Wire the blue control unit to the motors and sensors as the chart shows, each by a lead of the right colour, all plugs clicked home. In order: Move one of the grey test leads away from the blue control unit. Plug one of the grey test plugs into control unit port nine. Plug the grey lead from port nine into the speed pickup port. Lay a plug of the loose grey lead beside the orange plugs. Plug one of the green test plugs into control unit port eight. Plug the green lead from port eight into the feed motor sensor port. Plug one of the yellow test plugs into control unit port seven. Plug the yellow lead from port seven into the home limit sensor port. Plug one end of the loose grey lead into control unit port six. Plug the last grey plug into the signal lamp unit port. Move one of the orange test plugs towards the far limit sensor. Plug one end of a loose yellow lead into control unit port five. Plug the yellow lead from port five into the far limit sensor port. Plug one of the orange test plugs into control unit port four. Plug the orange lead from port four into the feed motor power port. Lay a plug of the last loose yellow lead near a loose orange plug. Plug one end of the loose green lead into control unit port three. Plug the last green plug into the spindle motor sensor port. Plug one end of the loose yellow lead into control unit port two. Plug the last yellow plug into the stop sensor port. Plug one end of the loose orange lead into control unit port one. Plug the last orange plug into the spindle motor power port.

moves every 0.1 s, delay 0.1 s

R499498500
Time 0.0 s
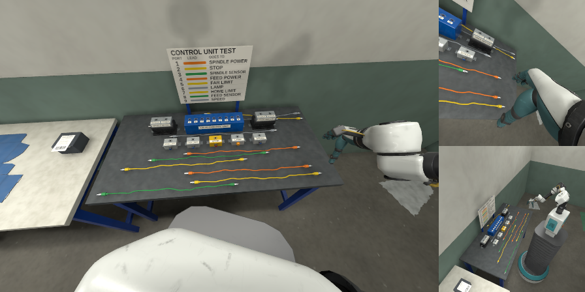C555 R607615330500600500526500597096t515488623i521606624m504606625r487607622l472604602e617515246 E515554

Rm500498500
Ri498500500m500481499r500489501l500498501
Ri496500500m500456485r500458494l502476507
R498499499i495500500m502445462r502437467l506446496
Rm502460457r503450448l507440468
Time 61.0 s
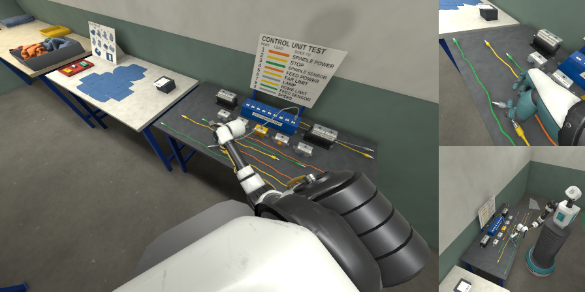C556 R480663379460591489487506599013t517527606i517567607m507543574r490540567l478539560e534628286 E466555

hold
hold
hold
hold
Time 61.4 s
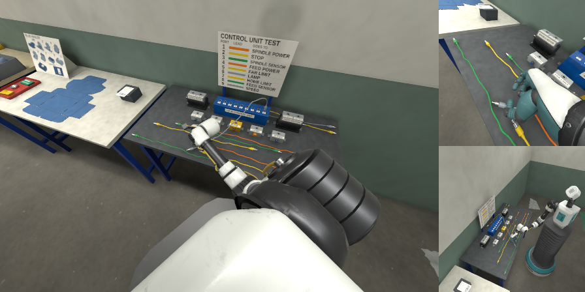C556 R463663376462591485475506597013t517527606i517567607m507543574r490540567l478539560e527628290 E460555

hold
hold
R500506499
R501514500
R502519499
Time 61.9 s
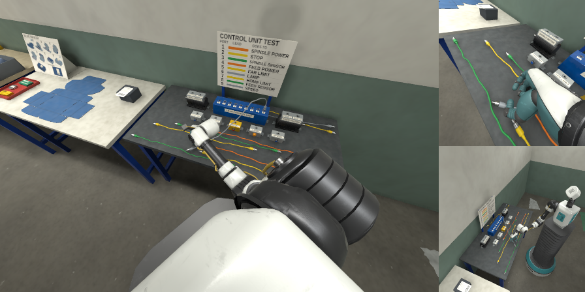C556 R463665376462591485475506597013t517527606i517567607m507543574r490540567l478539560e527628290 E460555

R502519500501500500500
R501516499
R500512499
R500506499
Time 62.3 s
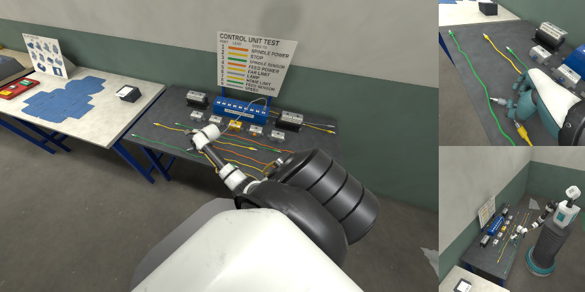C556 R464674376462591485475505597013t517527606i517567607m507543574r490540567l478539560e528628289 E460555

hold
hold
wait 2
R494502494500496500500t500501500i500499500r500500499
R490505488500493500500t501505499i501495499m500500498r500500498l501501498
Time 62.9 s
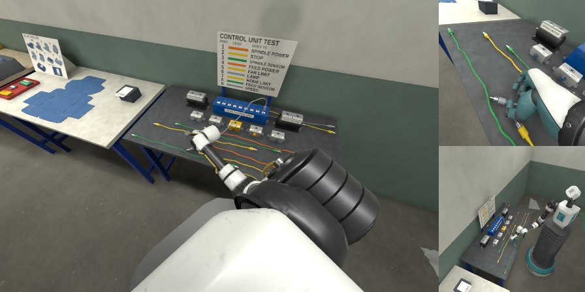C556 R464674376462591485475505597013t517527606i517567607m507543574r490540567l478539560e527628288 E460555

R490508488500493500500t500502500i500498500m499500500r500500499l501500500
R492511491500494500500t501506498i501495498m500500498r500501498l500501498
R495511495t500498501i499502501m500500501r500500501l500500501
R499510498t500498501
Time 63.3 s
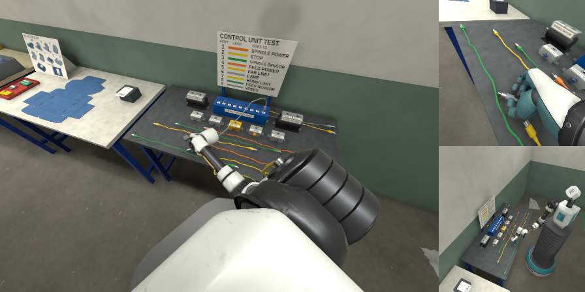C556 R460679372463591481466505594006t517532605i518562606m506543573r490540565l479539558e525628288 E460555

R500508499
R500506499i500501500
hold
hold
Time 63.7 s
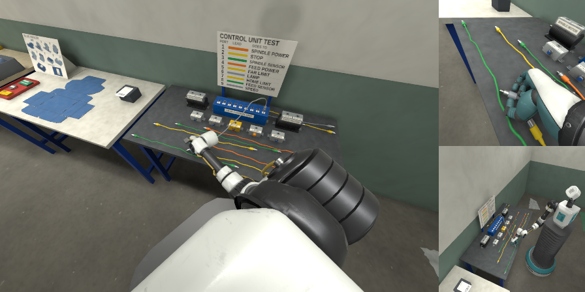C556 R460682372463591482466505594010t517529606i518565607m506543574r490540566l479539559e525628288 E460555

Rt500505500i500496501
R500501499
Ri500496501
Ri500495501
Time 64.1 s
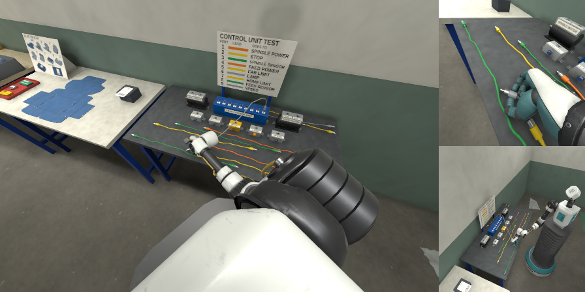C556 R460682372463591482466505594006t517532607i518562607m506543574r490540566l479539559e525628288 E460555

Rt501501498i501496498
Rt502511493i503488493m500500498r500500498l500500498
Rt503521487i505480487m500500497r500500497
R500500498t503523486i504479486m500500497r500500497l501500497
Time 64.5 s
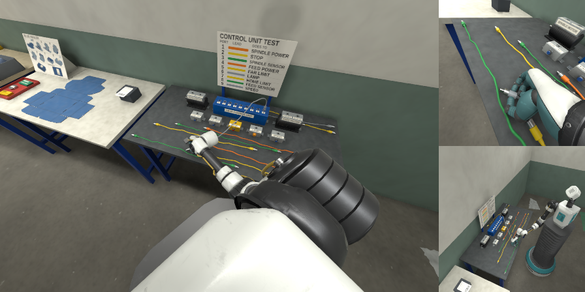C556 R460682372463591482466505594003t518534605i520559606m506543573r490540565l478539558e525628288 E460555

Rt502520489i503481489m500500497r500500497
Rt503522487i505480487m500500497r500500497l501501498
Rm500500497r500500497l501501498
Rm500500497r500500497l500500498
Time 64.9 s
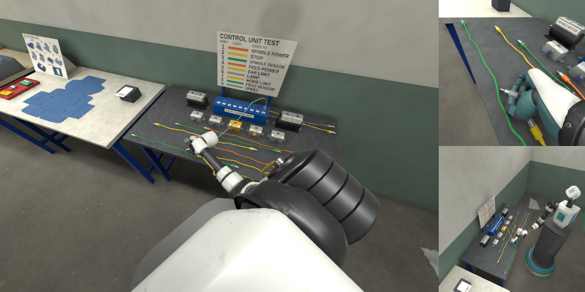C556 R460682372463591482466505594001t518535605i518559606m507543569r490540562l479539556e525628288 E460555

Rm500500497l500500498
Rm500500497r500501497l500500498
hold
R500499499m500501498l500501498
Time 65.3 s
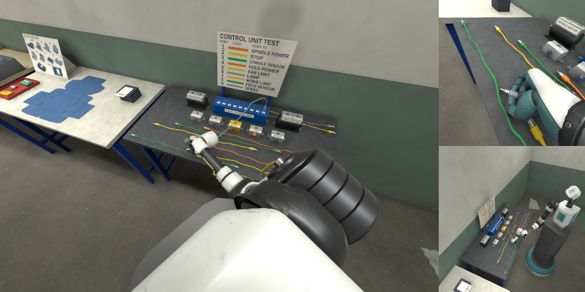C556 R460682372463591482466505594001t518535605i518559606m507543565r490540559l479540553e525628288 E460555

R500497499
R500495499i505479486r499501499
R500492499t502518490i504482489m500501498l500501499
R500491499t502514493i503485492r500501498
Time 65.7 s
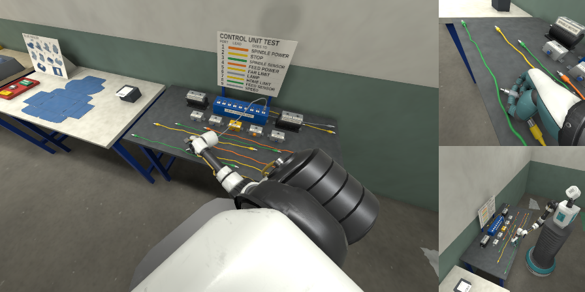C556 R460682372463591481466505594001t518535605i518559607m507544564r490541557l478541551e525628287 E460555

R499490499t501509496i502489495m500501498r500501498l500501499
R499490500i502490495r500501499
R500492499r500502500
R500494499
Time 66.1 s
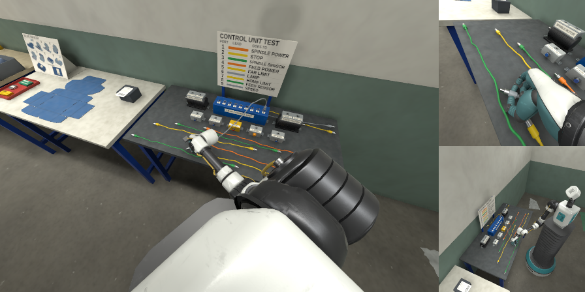C556 R460679372463591481466505594003t518534606i518559608m507546561r490542555l478542550e525628287 E460555

Rt501510495m500500501r500501500
hold
hold
R503493501
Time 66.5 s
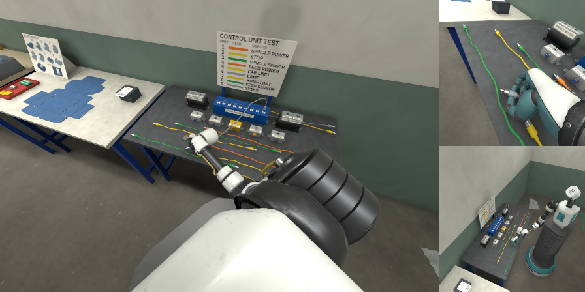C556 R460677371463591481466505594003t517534605i518559608m507546562r490544555l478542550e526629287 E460555

R508488503
R514483504
R518481504500500498500
R524480505502500495500
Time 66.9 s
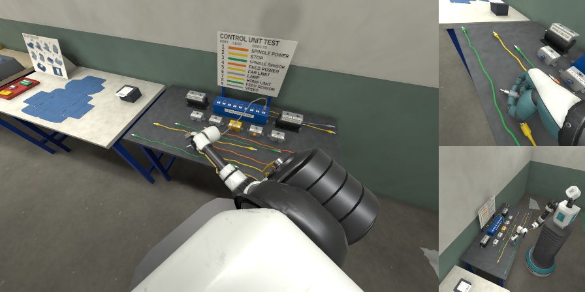C556 R465673373464591482466505594003t517534605i518559608m507546562r490544555l478542550e531628289 E460555

R530482505503500491500
R536485504504501487500
R541488504505501483500t501511495i502488493l500500501
R543489504506501482500t502510496i502489494
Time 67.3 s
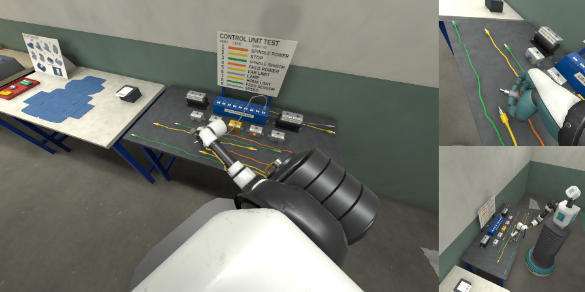C556 R479666375477596486467506594003t517534605i518559608m507546562r490544555l478542550e539628290 E460555

R544489504506501481500t502512494i503487492
R543489504506501481500t502515492i503485491
R543490504505501481500t502517491i503483489
R542490504505502482500t503519489i502481487
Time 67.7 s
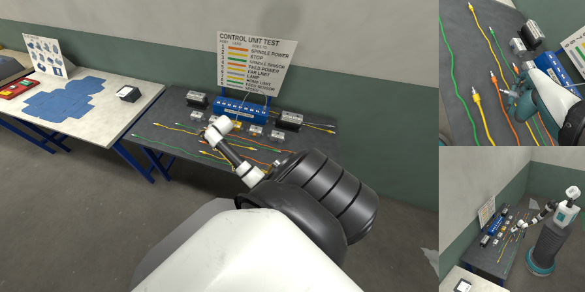C556 R498663377504600495470506595003t517535605i520559607m507546562r490544555l478542551e547626290 E460555

R544490505506502481500i503482488l501500500
R543490505506501481500t503514492i503486491
R543490504506501482500t502510495i502489494l500500499
R543490504506501482500i502490495
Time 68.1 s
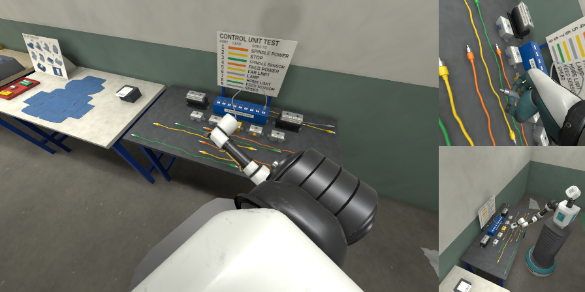C556 R516659380527596501474506596003t517535605i518559607m507546562r490544555l478542551e553625290 E460555

R543491504506501481500
R543491504506501481500t501511495i502489494l501500500
R543492504506501482500
R544492505506502482500
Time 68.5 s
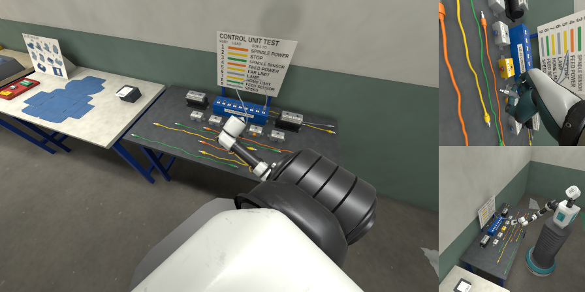C556 R535655382552585508477505597003t517534605i518559608m507546562r490544555l478542550e562622290 E460555

R543492505506502481500
R543491505505501481500
R544491505505501481500
R544492505506501482500
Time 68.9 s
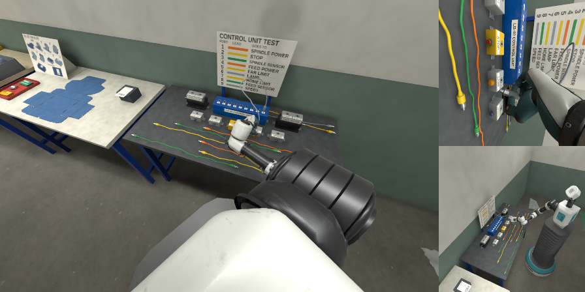C556 R557651384575565513480503598003t517534606i518559608m507546562r490544555l478542550e574616290 E460555

R543493504506501482500
R542496506505501484500
R541501508505501486500
R537510510503501491500
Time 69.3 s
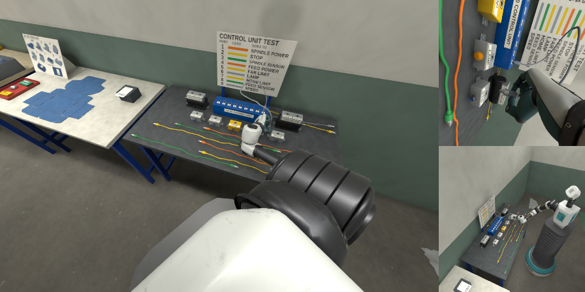C556 R576649387588544516482500598003t517534606i518559608m507546562r490544555l478542550e582610290 E460555

R533518512
R527520513501500499500t502513494i502487493
R523518511t503515492i503485491
R517515508t503517491i504483490
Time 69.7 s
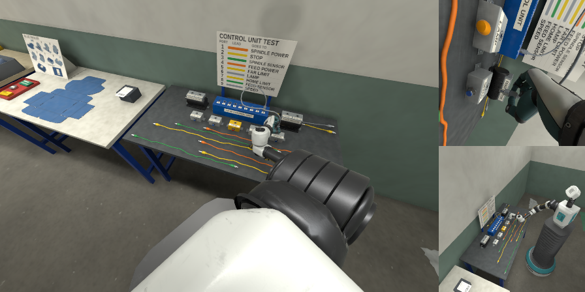C556 R590656392591538516483499599003t517534606i518559608m507546562r490544555l478542550e581609292 E460555

R512509505t503520489i504481488
R505504503t502516492i503485491
Rt502512495i502489494
hold
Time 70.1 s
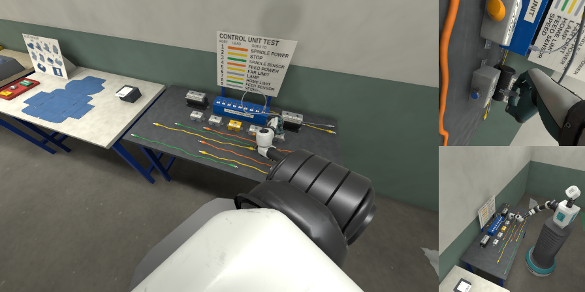C556 R595660394591538516483499598003t517534606i519559608m507546562r490544555l478542550e580610293 E460555

R499498499
hold
hold
hold
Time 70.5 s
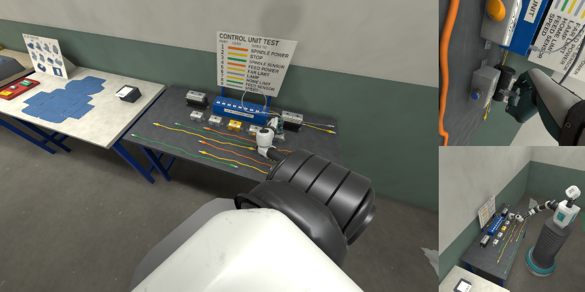C556 R595660394591538517483499598003t517534606i518559608m507546562r490544555l478542550e580610293 E460555

hold
hold
R498498500
hold
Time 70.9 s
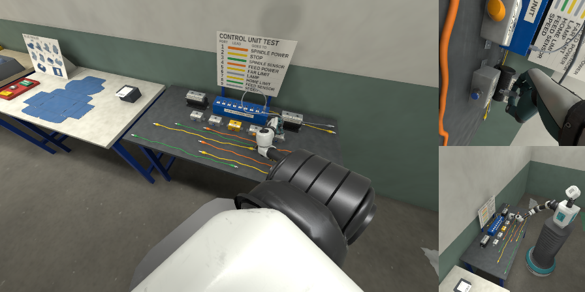C556 R595660394591538517483499598003t517534606i518559608m507546562r490544555l478542550e580610293 E460555

hold
hold
hold
R499502500504500499500
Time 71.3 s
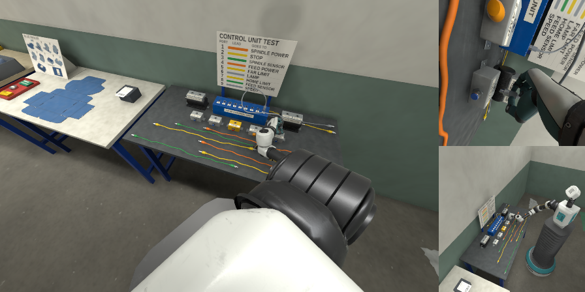C556 R595660394591538517483499598003t517534606i518559608m507546562r490544555l478542550e580610293 E460555

R499505500507499498500
R499506499506499498500
R499504499504500499500
R499503499502500500500
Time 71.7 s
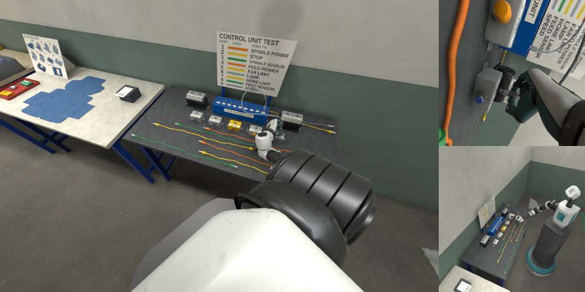C556 R595663394592534520482492598003t517534606i518559608m507546562r490544555l478542550e577613292 E460555

R499503500
R499502500
R499501500
hold
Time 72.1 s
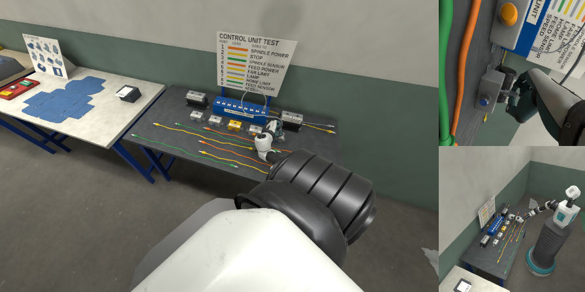C556 R595664394592534520482490598003t516534606i518559608m507546562r490544555l478542550e576613292 E460555

R500500500t503514493i503486492
Rt503517491i503484490
Rt504519489i504482488
Rt504522487i504479486
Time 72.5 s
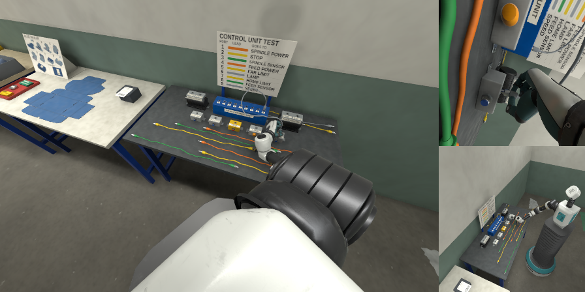C556 R595665394592534520482490598003t516535605i519559608m507546562r490544555l478542550e576613292 E460555

R499501499501500499500t505524485i505477484
R498502499502500499500
R499505499502500500500i505478484
R499507499502500500500
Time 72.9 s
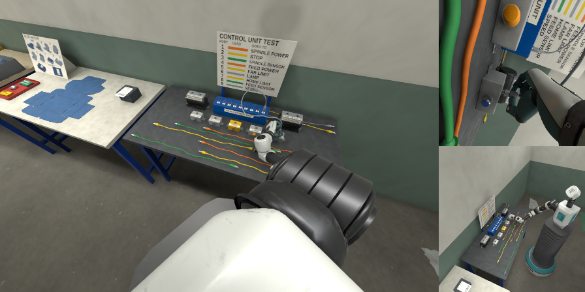C556 R595665394592533521482489598002t515535605i518558608m507546562r490544555l478542550e575614292 E460555

R500509498502500500500
R500511498503500501500
R500513498
R500513498502500501500
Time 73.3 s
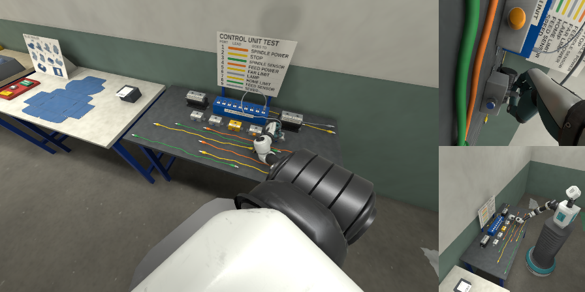C556 R595667395592533523482484597002t514535605i518558607m507546562r490544555l478542550e573615293 E460555

R500513498
hold
R500508498497500500500
R500504499
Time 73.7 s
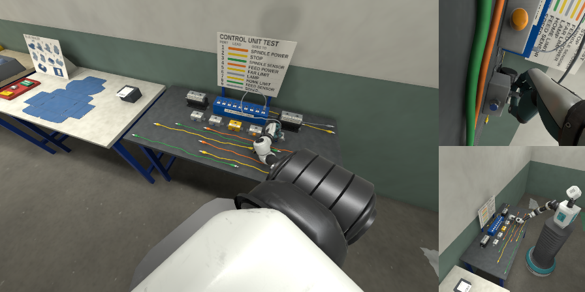C555 R595668396592533523482482597001t511536605i518559607m507546562r490544555l478542550e573616294 E460555

R500500499496500499500
R499497499495500499500
R499496499496500498500
R499496499497500498500
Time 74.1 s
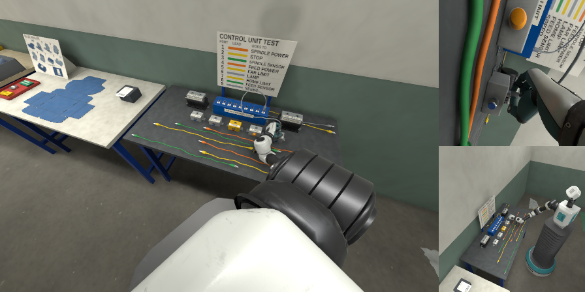C556 R595667395591534522481486597002t513535605i518558607m507546562r490544555l478542550e574615293 E460555

R499496499
Rt506520488i505480487
Rt505516492i503484491m500500499
Rt505517491i504483490
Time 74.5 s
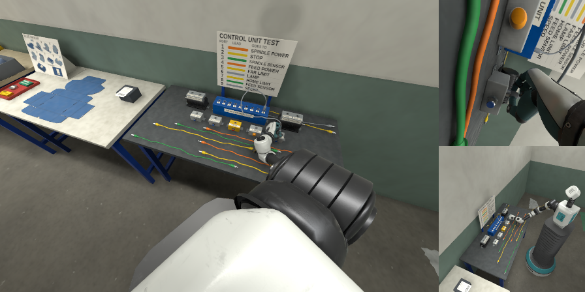C556 R595667394592533521481489598002t515535605i518558608m507546562r490544555l478542550e574615292 E460555

R499497500t505518490i504482489m500499500
R499498500t504513493i502488492m500499503r500499502l500499501
R498498500t503503498i501498497m500498508r500498505l501499503
R493496499t501486502i498517500m500500508r500496507l501498505
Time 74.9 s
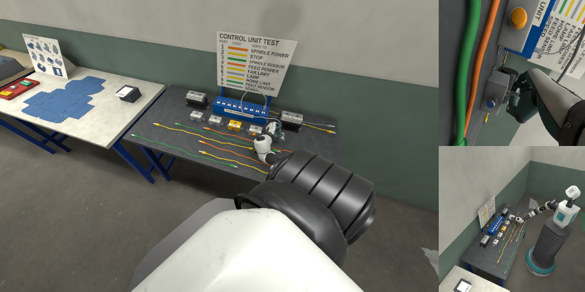C556 R595667394592533521481489598002t515535605i518559608m507544563r490543557l478542551e574615292 E460555

R487492497t500480508i497530512m500501507r500498507l501498508
R480489494t498473513m500500506r500499505l500498508
R476487492t497483510i499512508r500501503l500499504
R472486488t498492505i500502502r500500502l500500501
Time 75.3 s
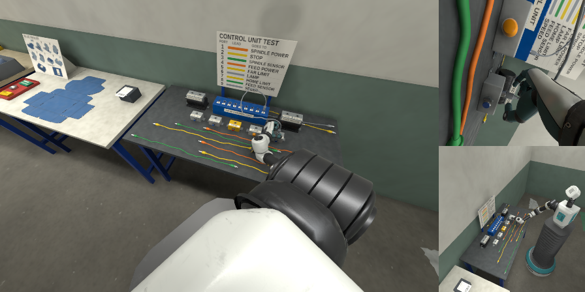C556 R590665393592533521481489598035t516515614i515586618m507544572r490540564l479539559e574615291 E460555

R469485483t499498502i500499501
R467484478t500500501
R467483476t502500500
R471477479
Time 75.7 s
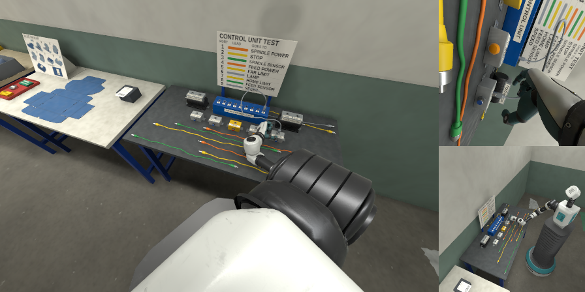C556 R576658385592533521481489598044t514507620i515587620m507544574r490540566l479539560e573618284 E460555

R477469484t501500500
R487459491
R494452496t500502497i500495493
R498454499t501511488i501488487
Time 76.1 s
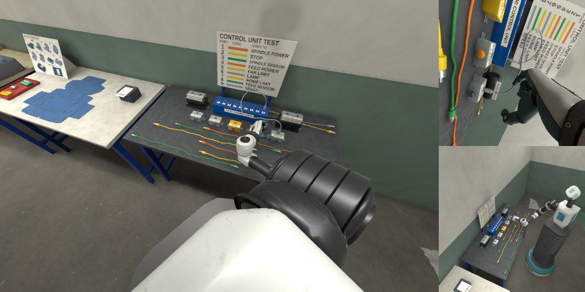C556 R568644379592533522481489598043t515507619i515587620m507544574r490540566l479539560e577616284 E460555

R499462500t501511488i501489489
R498477500t501510491i501491494
Rt501507497i501494499
Rt501510499i501495500
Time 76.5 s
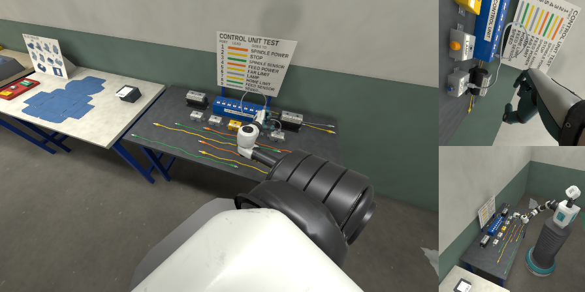C556 R568631379592533521481489598025t516519607i516574608m507544574r490540566l479539560e581611287 E460555

Ri501495500
Rt500503500i500499500
Rt500500498i501493497m500500499r500500499l500500499
R499499500t500499500i500497500m499500500r499500500l500500499
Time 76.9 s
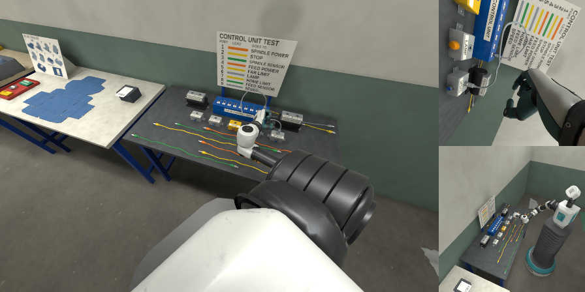C556 R568631379592533521481489598013t517528607i517568608m507544574r490540566l479539560e581612287 E460555

Rt500501500i500499500l501500500
R499499500t501508498i501493498m500500499r500500499l500500499
Rt500501500i500500501m500500501r501500500l500500501
Rm500500501
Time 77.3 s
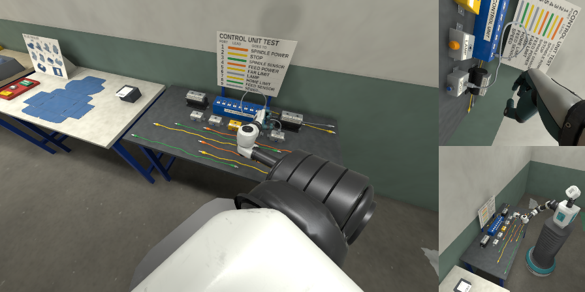C556 R568631379592533521481489598006t517531605i518562606m506543573r490540565l479539559e581612287 E460555

Rm500500501r500500501l500500501
B500499500
B498496498
B496491495
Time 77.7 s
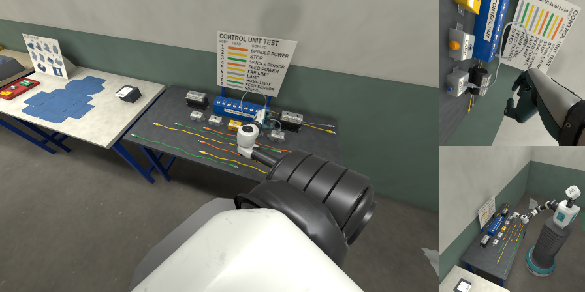C556 R568631379592533521481489598010t517529606i518565608m506543574r490540566l478539560e582612287 E460555

B494486493
B492481491
B490477488
B489473486
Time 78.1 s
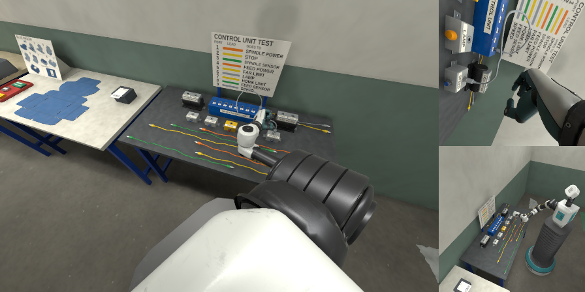C556 R569631380592533521481489598011t517529606i518565608m506543574r490540566l478539560e584611287 E460555

B487470485
B486468483
B485465482
B484463481
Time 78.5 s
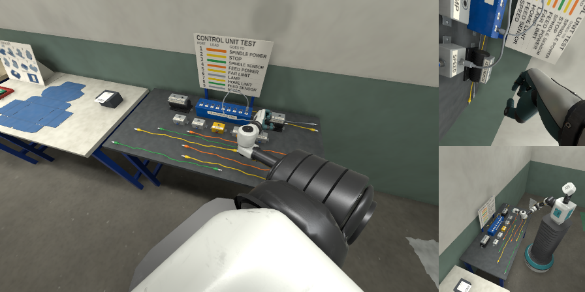C556 R568631379592533521481489598011t517529606i518565608m506543574r490540566l478539560e582611287 E460555

B483462480
B483461479
B482460479
B482460480
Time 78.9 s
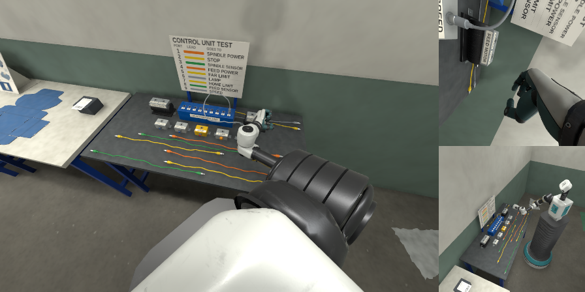C556 R568631379592533521481489598011t517529606i518565608m506543574r490540566l478539560e584611287 E460555

B483461480
B484462481
B485465482
B486467483
